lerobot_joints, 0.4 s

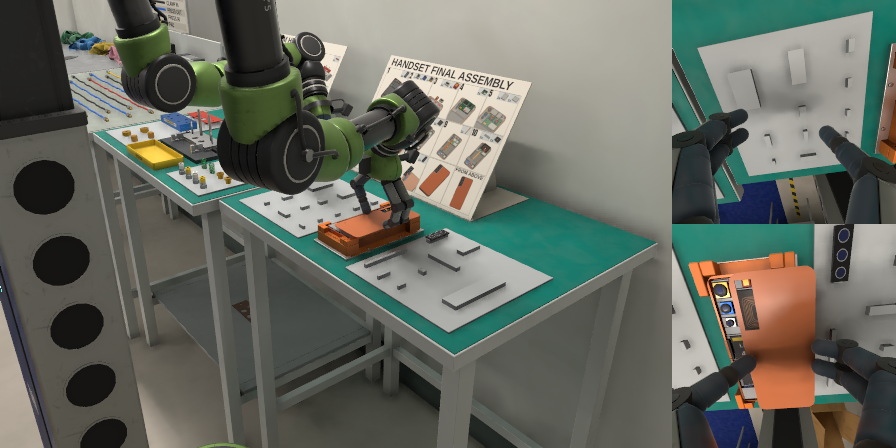R joints -18 1 90 39 -80 105, 451 -32 45, -1 0 -100, 0 -100 0, 55, tips 0 -37 133, 12 35 134, -12 35 134. L joints 8 6 90 39 -110 76, 483 212 79, 0 0 -100, -26 -96 0, 78, tips 0 48 145, 12 -47 147, -12 -47 146. Torso joints 735. Base. Camera -229 -817 527, 54 73 -43, 80 -60 -2
{"right_j1.pos": -17.6, "right_j2.pos": 1.3, "right_j3.pos": 90.1, "right_j4.pos": 38.7, "right_j5.pos": -80.3, "right_j6.pos": 104.5, "right_grip.pos": 43, "right_thumb_x.pos": 0.0, "right_thumb_y.pos": -36.6, "right_thumb_z.pos": 132.9, "right_index_x.pos": 11.5, "right_index_y.pos": 35.0, "right_index_z.pos": 134.0, "right_middle_x.pos": -11.5, "right_middle_y.pos": 35.0, "right_middle_z.pos": 134.0, "left_j1.pos": 8.1, "left_j2.pos": 6.4, "left_j3.pos": 89.8, "left_j4.pos": 39.0, "left_j5.pos": -109.6, "left_j6.pos": 75.7, "left_grip.pos": 62, "left_thumb_x.pos": 0.0, "left_thumb_y.pos": 47.9, "left_thumb_z.pos": 145.1, "left_index_x.pos": 11.5, "left_index_y.pos": -47.1, "left_index_z.pos": 146.6, "left_middle_x.pos": -11.5, "left_middle_y.pos": -46.8, "left_middle_z.pos": 146.5, "t1.pos": 734.6, "forward.pos": 0.0, "left.pos": 0.0, "turn_left.pos": 0.0}

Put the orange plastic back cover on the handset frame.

{"right_j1.pos": -20.9, "right_j2.pos": 2.9, "right_j3.pos": 87.9, "right_j4.pos": 38.6, "right_j5.pos": -77.6, "right_j6.pos": 106.8, "right_grip.pos": 32, "right_thumb_x.pos": 0.0, "right_thumb_y.pos": -32.7, "right_thumb_z.pos": 132.1, "right_index_x.pos": 11.5, "right_index_y.pos": 31.3, "right_index_z.pos": 133.2, "right_middle_x.pos": -11.5, "right_middle_y.pos": 31.3, "right_middle_z.pos": 133.3, "left_j1.pos": 8.1, "left_j2.pos": 6.4, "left_j3.pos": 89.8, "left_j4.pos": 39.0, "left_j5.pos": -109.6, "left_j6.pos": 75.7, "left_grip.pos": 61, "left_thumb_x.pos": 0.0, "left_thumb_y.pos": 47.4, "left_thumb_z.pos": 145.2, "left_index_x.pos": 11.5, "left_index_y.pos": -47.0, "left_index_z.pos": 146.6, "left_middle_x.pos": -11.5, "left_middle_y.pos": -46.8, "left_middle_z.pos": 147.0, "t1.pos": 734.6, "forward.pos": 0.1, "left.pos": 0.0, "turn_left.pos": 0.0}
